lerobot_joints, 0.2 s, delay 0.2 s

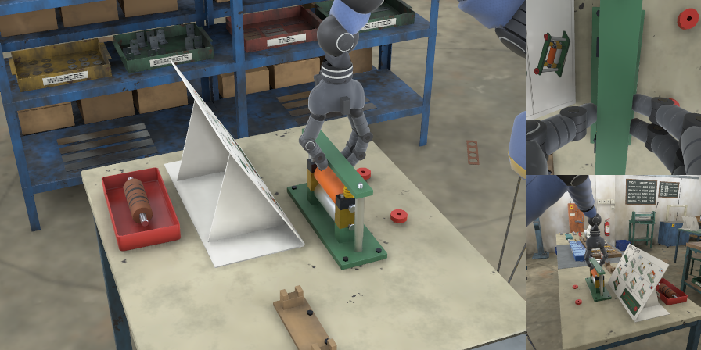R joints 135 36 -121 121 -70 28 0, 642 -175 163, 1 1 -100, -99 17 -1, 32, tips 0 -27 177, 15 27 178, -15 27 179. Torso joints 517. Base. Camera 1438 1013 1034, -39 -75 -54, -87 49 -3
{"j1.pos": 134.6, "j2.pos": 36.4, "j3.pos": -120.8, "j4.pos": 120.7, "j5.pos": -69.9, "j6.pos": 28.2, "j7.pos": -0.5, "grip.pos": 21, "thumb_x.pos": 0.0, "thumb_y.pos": -27.5, "thumb_z.pos": 176.7, "index_x.pos": 15.2, "index_y.pos": 27.1, "index_z.pos": 178.1, "middle_x.pos": -15.2, "middle_y.pos": 27.3, "middle_z.pos": 178.7, "t1.pos": 517.2, "forward.pos": 0.0, "left.pos": 0.0, "turn_left.pos": 0.0}

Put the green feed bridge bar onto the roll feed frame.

{"j1.pos": 134.6, "j2.pos": 36.4, "j3.pos": -120.9, "j4.pos": 120.8, "j5.pos": -69.9, "j6.pos": 28.0, "j7.pos": -0.5, "grip.pos": 31, "thumb_x.pos": 0.0, "thumb_y.pos": -35.5, "thumb_z.pos": 176.7, "index_x.pos": 15.2, "index_y.pos": 35.5, "index_z.pos": 178.2, "middle_x.pos": -15.2, "middle_y.pos": 35.6, "middle_z.pos": 178.8, "t1.pos": 517.0, "forward.pos": 0.1, "left.pos": 0.0, "turn_left.pos": 0.0}
